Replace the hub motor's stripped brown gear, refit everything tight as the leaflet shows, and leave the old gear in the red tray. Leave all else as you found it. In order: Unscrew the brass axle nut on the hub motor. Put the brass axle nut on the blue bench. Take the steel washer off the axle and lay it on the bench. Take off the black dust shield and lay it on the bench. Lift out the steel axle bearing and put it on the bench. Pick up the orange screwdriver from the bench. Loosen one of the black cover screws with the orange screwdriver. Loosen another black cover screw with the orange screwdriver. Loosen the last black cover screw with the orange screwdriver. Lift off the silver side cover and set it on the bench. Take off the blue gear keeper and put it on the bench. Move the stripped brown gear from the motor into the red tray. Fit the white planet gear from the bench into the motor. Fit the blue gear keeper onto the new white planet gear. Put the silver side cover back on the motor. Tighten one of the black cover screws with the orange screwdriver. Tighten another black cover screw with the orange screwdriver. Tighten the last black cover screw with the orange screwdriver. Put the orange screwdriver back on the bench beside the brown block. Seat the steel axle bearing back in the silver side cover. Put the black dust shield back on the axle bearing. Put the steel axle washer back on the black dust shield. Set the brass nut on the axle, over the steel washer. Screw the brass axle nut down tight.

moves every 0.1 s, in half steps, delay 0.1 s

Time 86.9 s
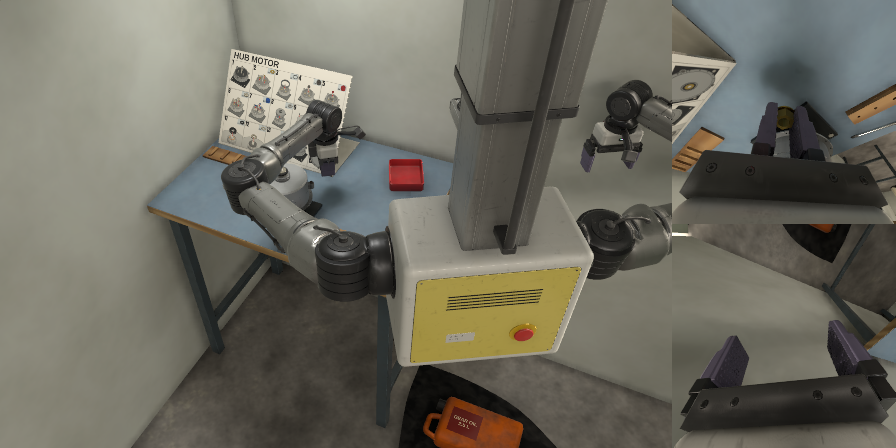C544 R656727532500600500400500493094e703693466 L488766577500600500513500401018e444714506

L519584509500508500500e527538509
L507560504
L501538501
L499518501
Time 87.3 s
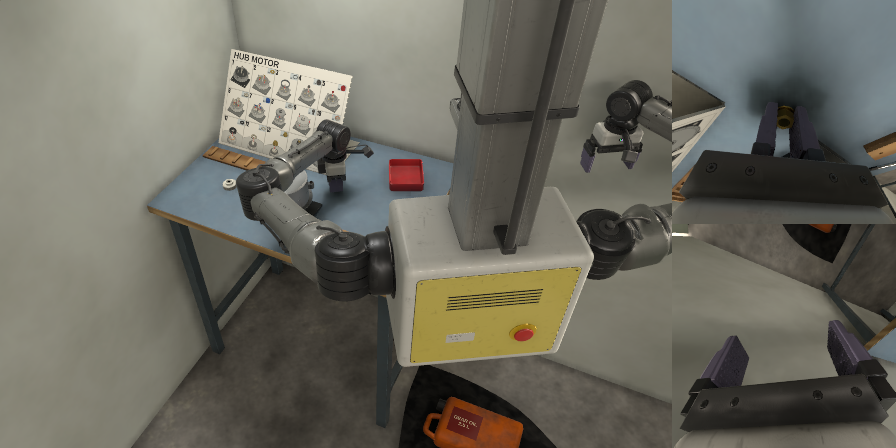C544 R656727532500600500400500493094e703693466 L489777577500600500511500401018e448720508

L497512500
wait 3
L500500500500500500510
L500500500500500500509
hold
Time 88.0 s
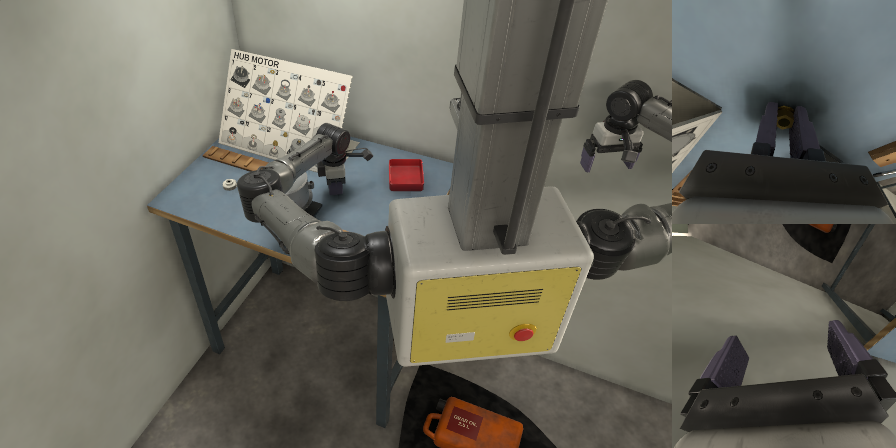C544 R656727532500600500400500493094e703693466 L489779578500600500511500401018e448721508

hold
hold
hold
L500498500
L500494500
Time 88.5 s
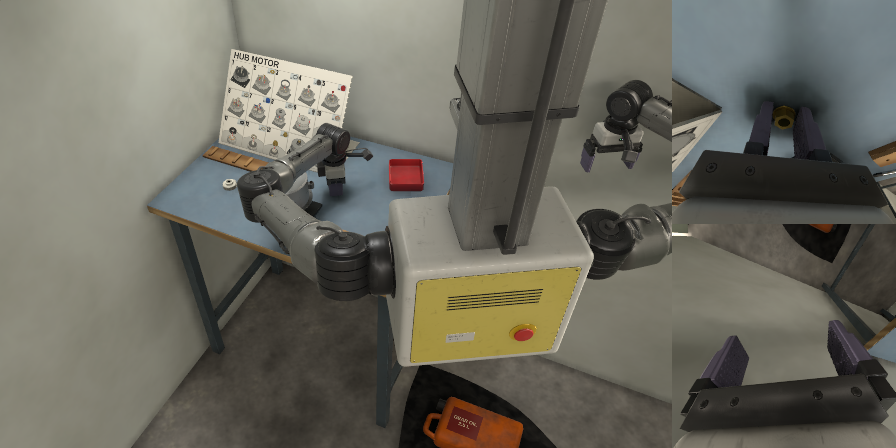C544 R656727532500600500400500493094e703693466 L489779578500600500511500401027e448721508

L500488500
L500482500
L499468499500506500504
L496448499500514500500
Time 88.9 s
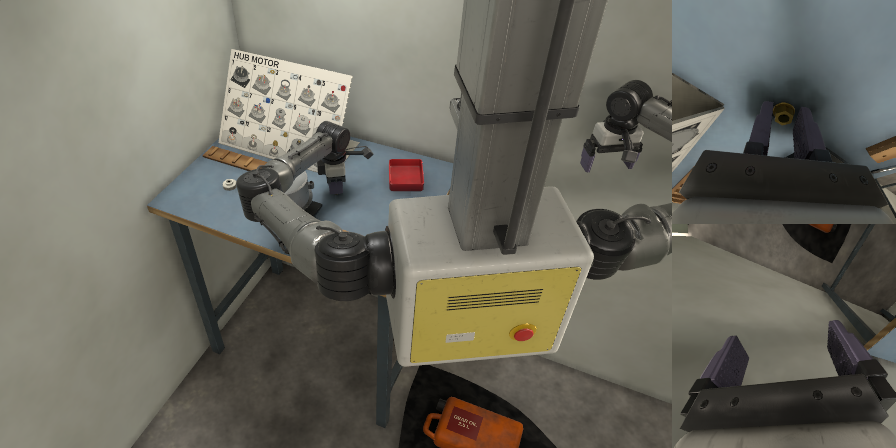C544 R656727532500600500400500493094e703693466 L489776577500600500510500401027e448719508

L487428494500524500500
L477416487500534500500e470452492
L464410480500540500500
L455412475500546500500
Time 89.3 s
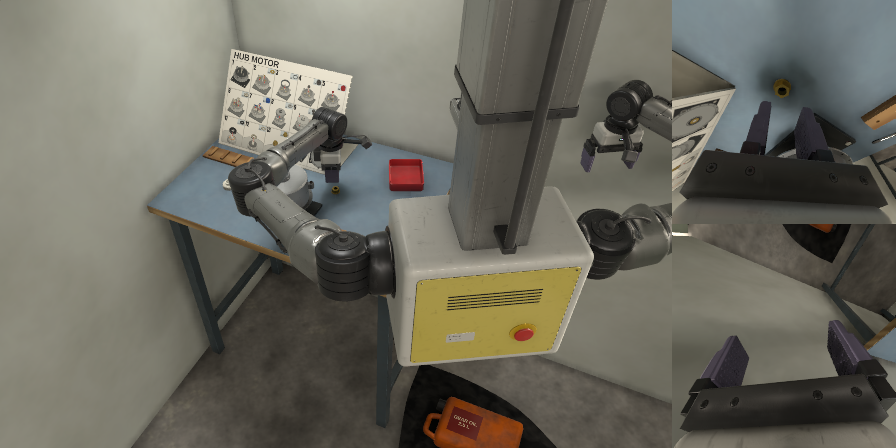C544 R656727532500600500400500493094e703693466 L484758575500600501487501401031e441710505

L448420471500548500500
L443426467500552500500
L437432465499556501500
L430438461497560500500
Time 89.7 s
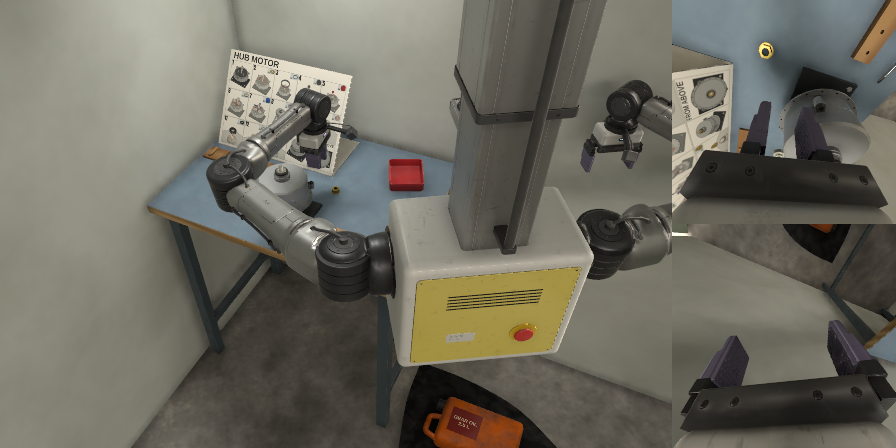C544 R656727532500600500400500493094e703693466 L474744569500600501456501410031e431703498

L426446460497564500500
L424460458500568500500
L436482463500566500500e461486454
L453510474499560501500
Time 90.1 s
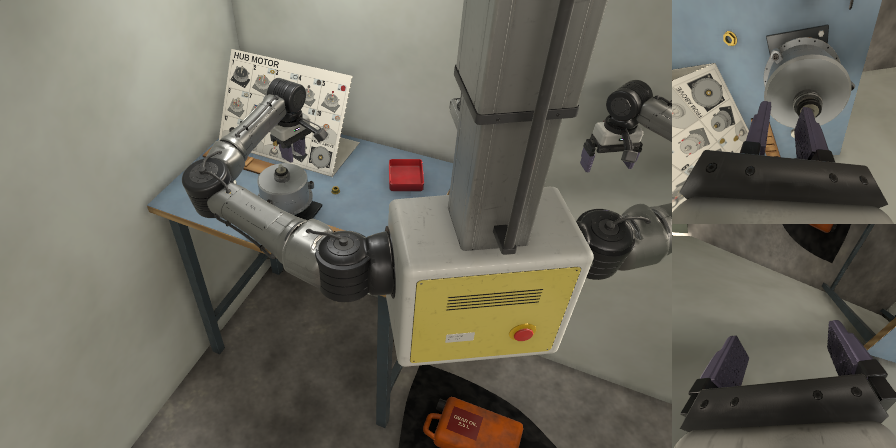C544 R656727532500600500400500493094e703694466 L459733561500600501420501441031e422699487

L474528484499542501500
L491536495500520500500
L499536499
L500530500
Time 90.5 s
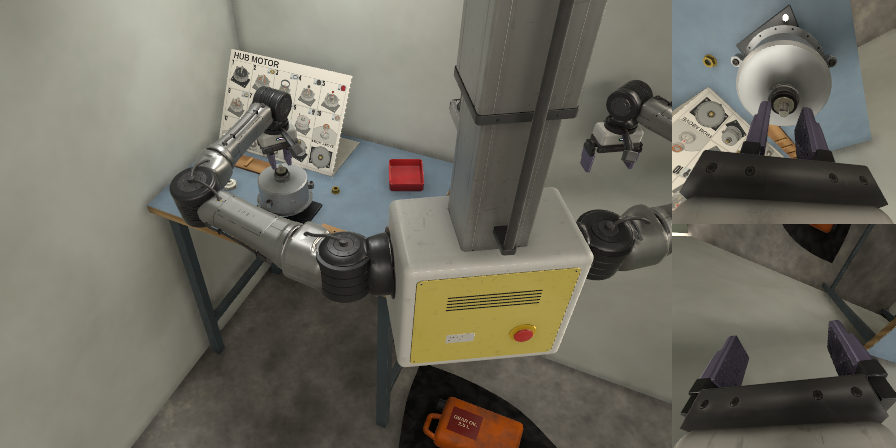C544 R656727532500600500400500493094e703694466 L454739558500600500407500463031e420701484

L499522501
L500514500
L500506500
L500502500
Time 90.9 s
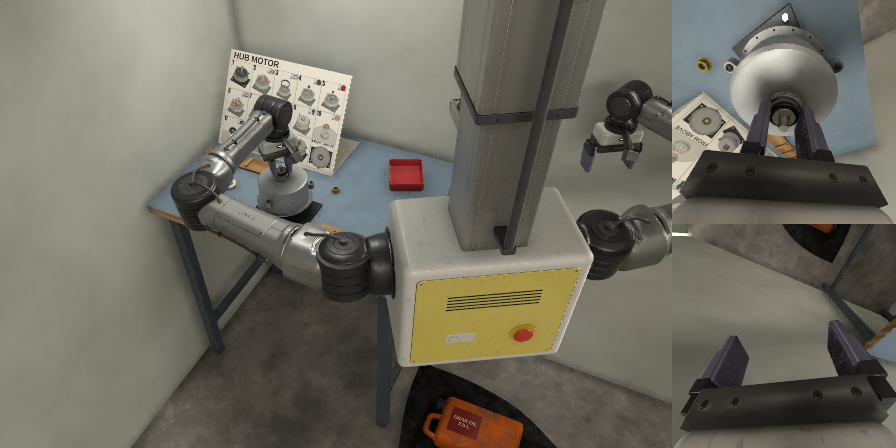C544 R656727532500600500400500493094e703694466 L454743558500600500407500462031e420703484

hold
hold
L500502500500500500469
hold
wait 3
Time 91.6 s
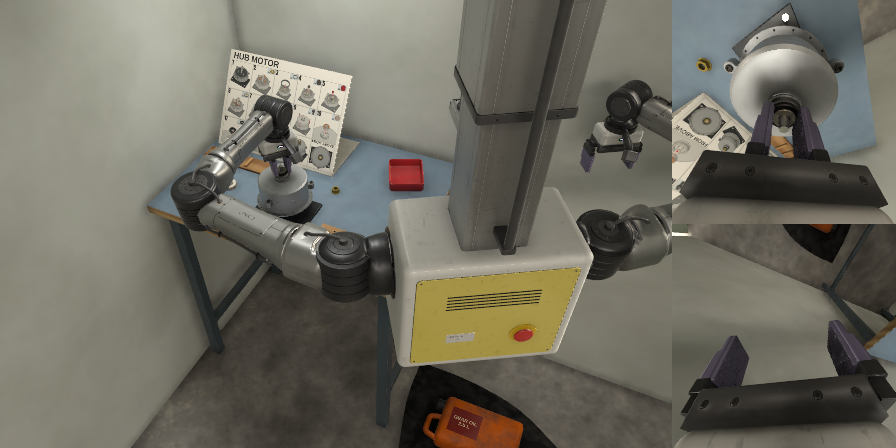C544 R656727532500600500400500493094e703694466 L454743558500600500407500462025e420703484

hold
L500498500
L500492500
L500478500
L500464500
L489458503500504500500
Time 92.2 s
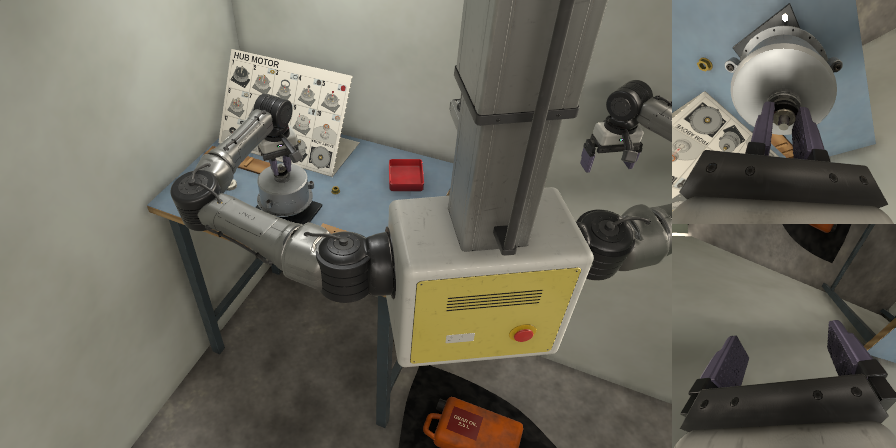C544 R656727532500600500400500493094e703694466 L454740558500600500407500462025e420701484

L469462507500514500500
L443482513500520500500
L417512517500524500500e492494490
L406544520500526500500
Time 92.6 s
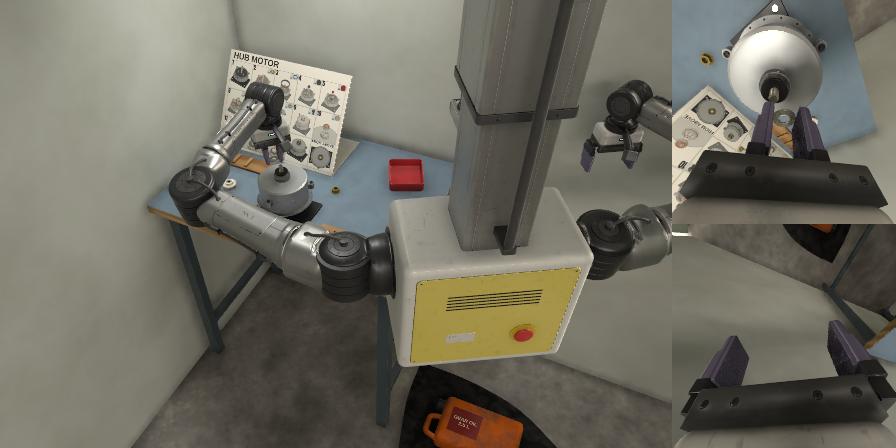C544 R656727532500600500400500493094e703694466 L443736561500600500403500475025e419699483

L408564521500524500500
L419580518500522503500
L431590516501520501500
L441600514501518501500
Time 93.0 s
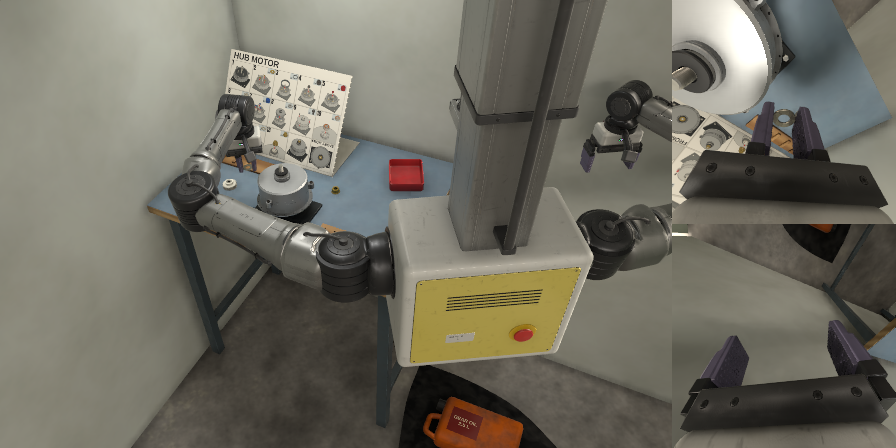C544 R656727532500600500400500493094e703694466 L427748564500600500401500489025e419704483

L452606511501514501500
L469604507501512501500
L483596504500510500500
L493574502500506500500e513524509
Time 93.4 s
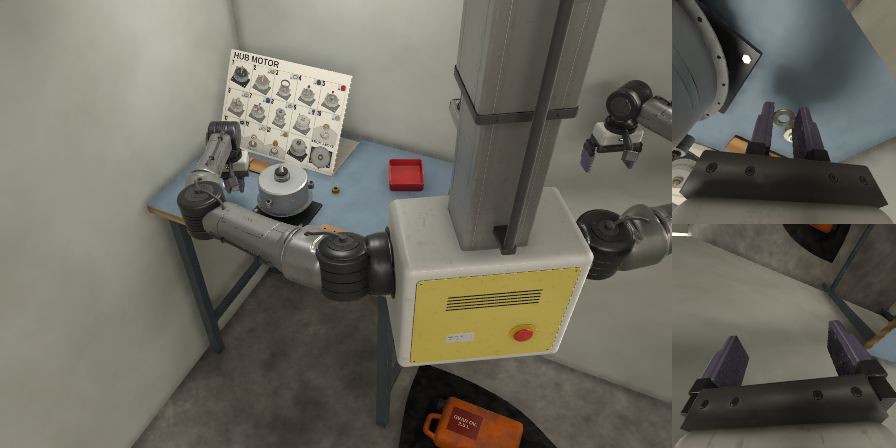C544 R656727532500600500400500493094e703694466 L418772566500600500400500500025e422713486

L497550503
L500528503
L500516500
L500508500
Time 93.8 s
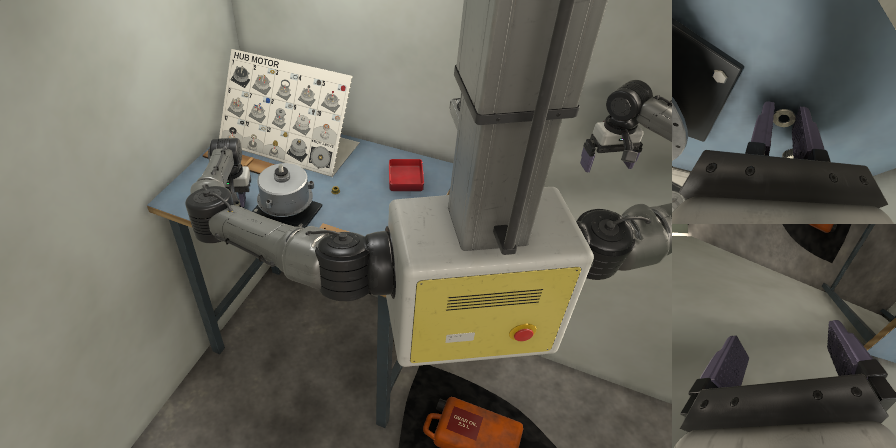C544 R656727532500600500400500493094e703694466 L418779567500600500400500501025e424716487

hold
hold
hold
L501500499500500500510
L501500499500500500509
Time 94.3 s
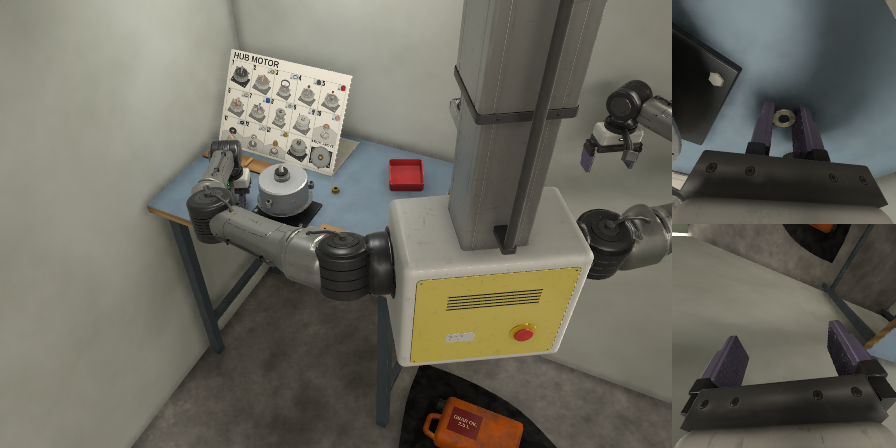C544 R656727532500600500400500493094e703694466 L418780567500600500400500501025e424716487

L500500500
hold
hold
hold
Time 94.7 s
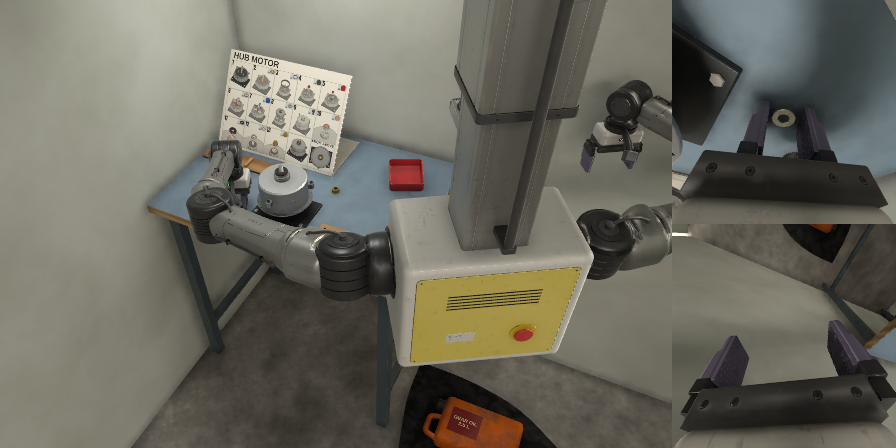C544 R656727532500600500400500493094e703694466 L418780567500600500400500501034e424716487

hold
L500496500
L500492500
L500490500
L500476500500500500511
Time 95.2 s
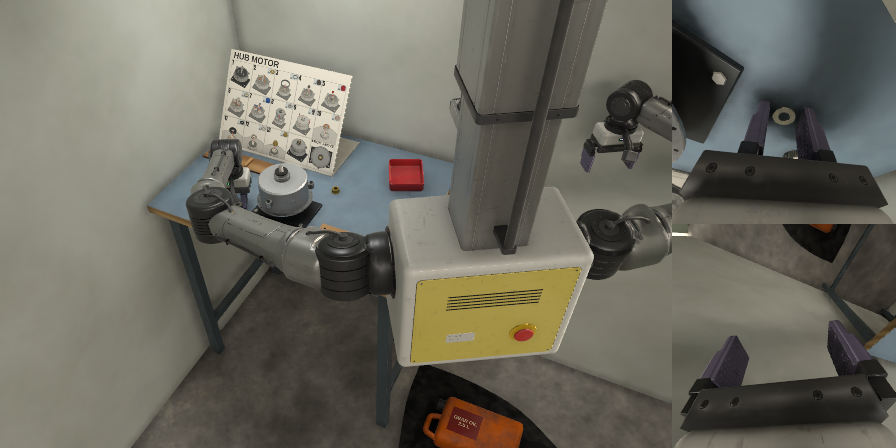C544 R656727532500600500400500493094e703694466 L418779567500600500400500501034e424715487

L501452499
L506428500
L513414498
L524406495
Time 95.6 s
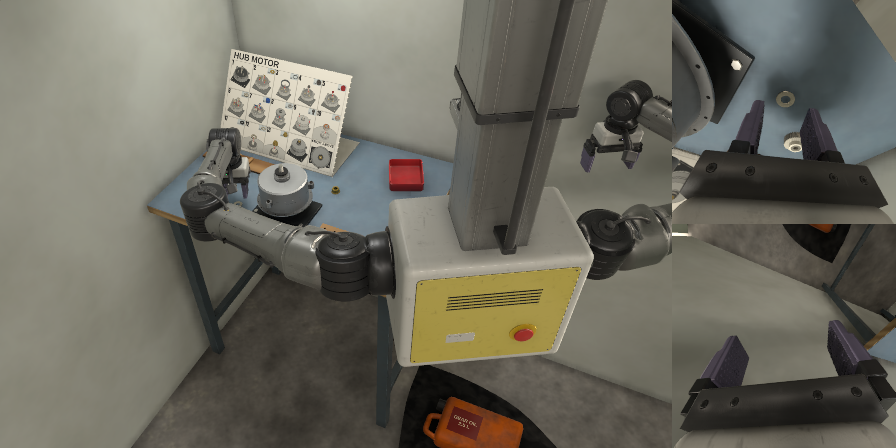C544 R656727532500600500400500493094e703694466 L420763566500600500400500501045e421710485

L532406491
L543414491e491464492
L555418487e493464496
L564426486e496472496
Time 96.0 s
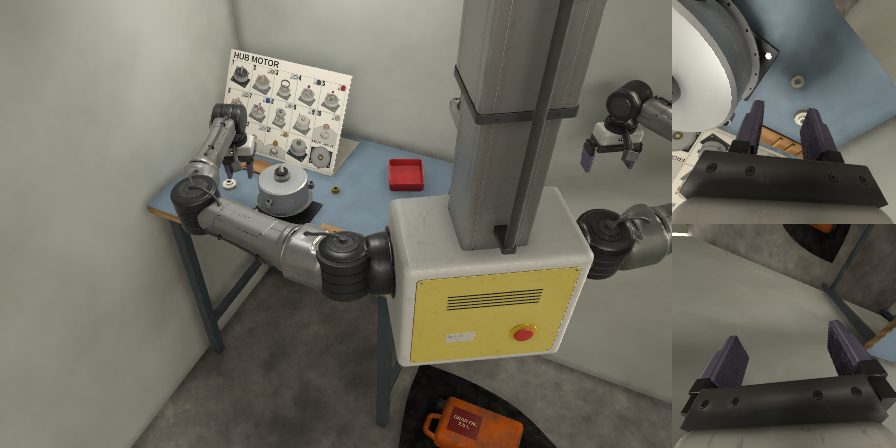C544 R656727532500600500400500493094e703693466 L428746564500600500400500501045e419703483

L574436484e499480499
L581448482e502480504
L588464480
L581482482
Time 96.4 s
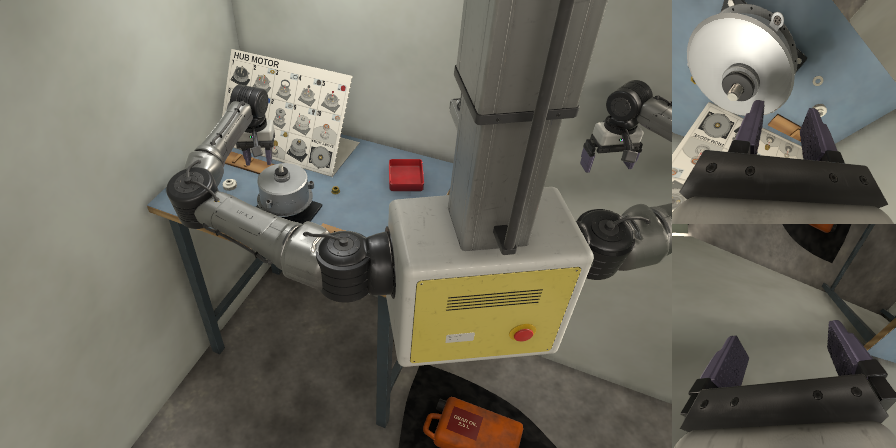C544 R656727532500600500400500493094e703694466 L447735560500600500400500501045e419699483

L566504487
L542522492
L520536496
L504540498
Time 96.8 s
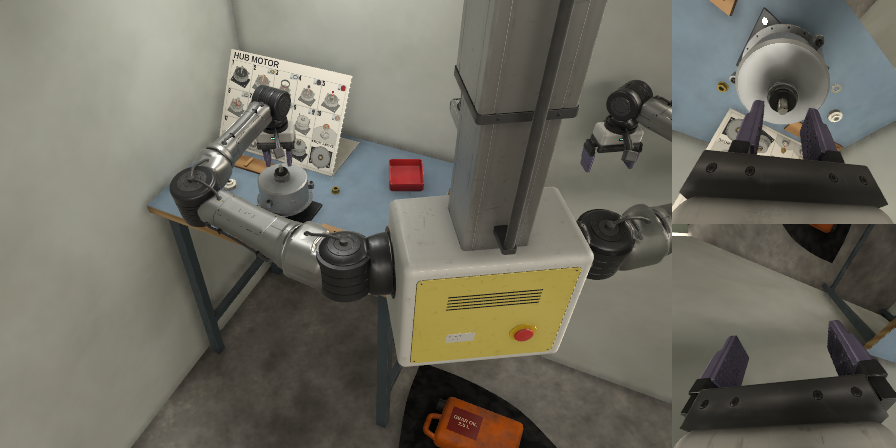C544 R656727532500600500400500493094e703694466 L454738558500600500400500501045e420701485

L499534499
L500524500
L500514500
L500508500
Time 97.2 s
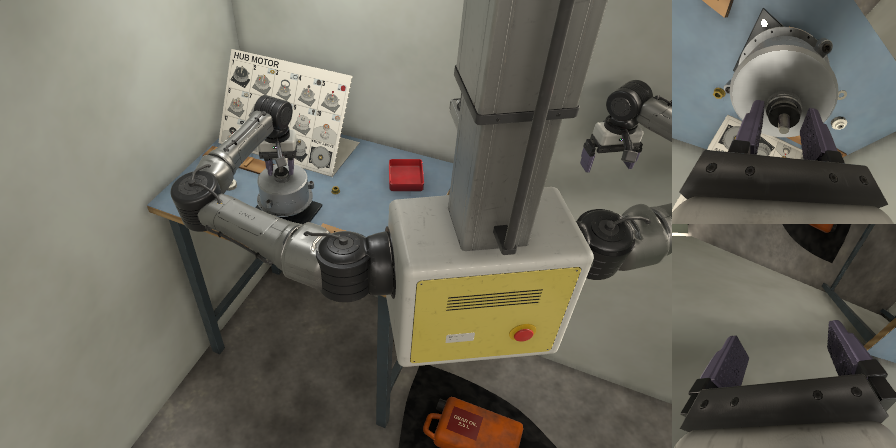C544 R656727532500600500400500493094e703694466 L454744558500600500400500501045e420703484

hold
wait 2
L499500501500500500460
L499500501500500500460
L500500500500500500460
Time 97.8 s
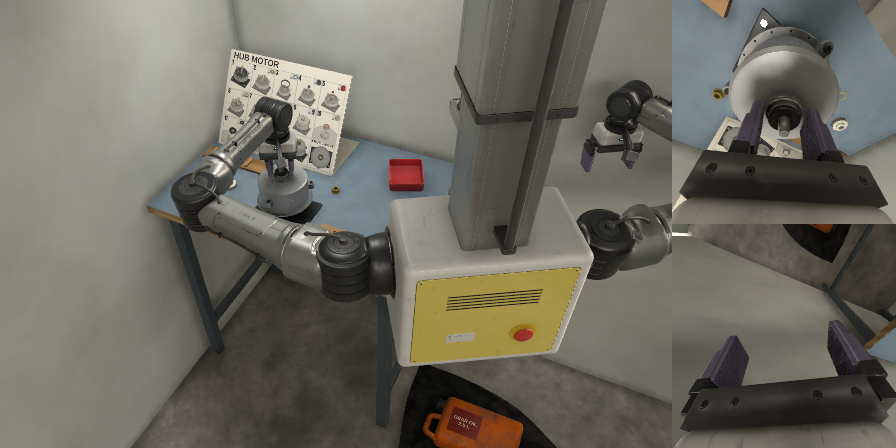C544 R656727532500600500400500493094e703694466 L454744558500600500400500501045e420703484

hold
L500500500500500500465
L500500500
L500498500
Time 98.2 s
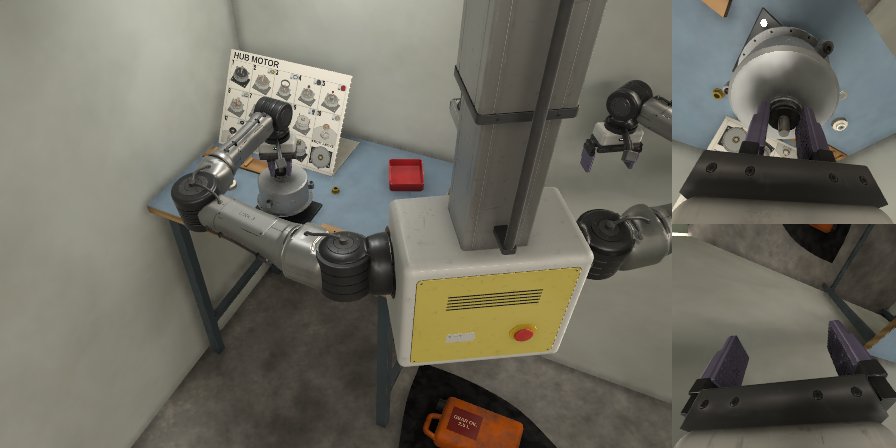C544 R656727532500600500400500493094e703694466 L454744558500600500400500501032e420703484

L500494500
L500486500
L500480500
L500472500
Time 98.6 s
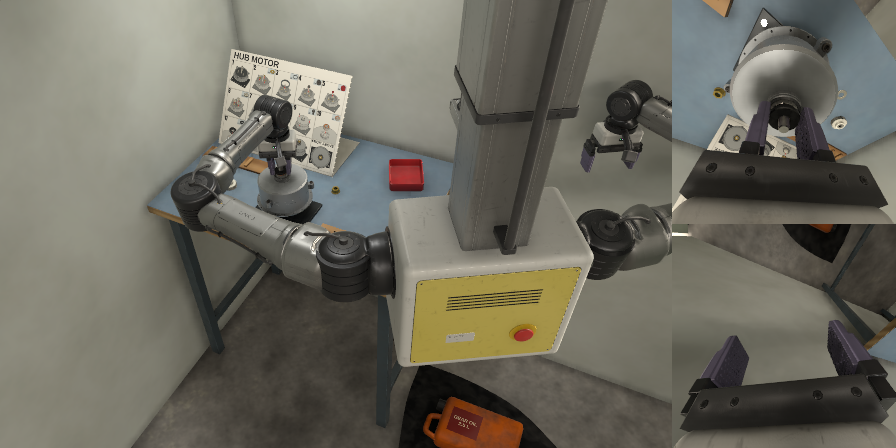C544 R656727532500600500400500493094e703694466 L454742558500600500400500501032e420702484

L500466500
L490466499
L472472499e492480490
L445488496
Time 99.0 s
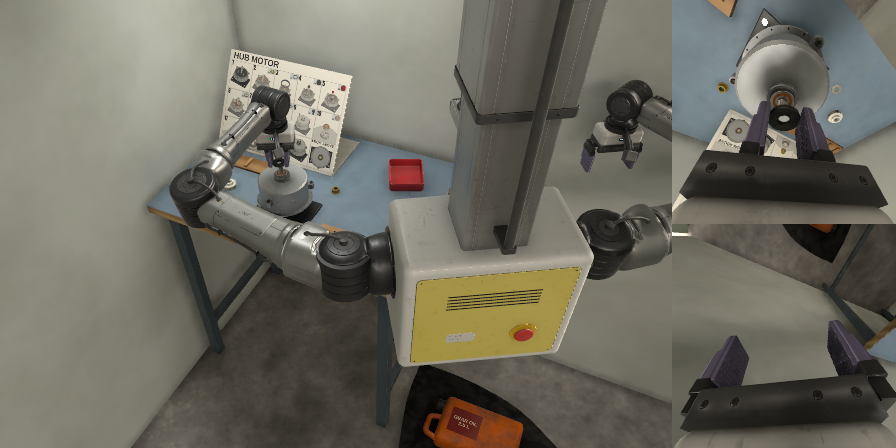C544 R656727532500600500400500493094e703694466 L452735558500600500400500501032e419699484

L419512491
L405538489
L403550490
L406558490
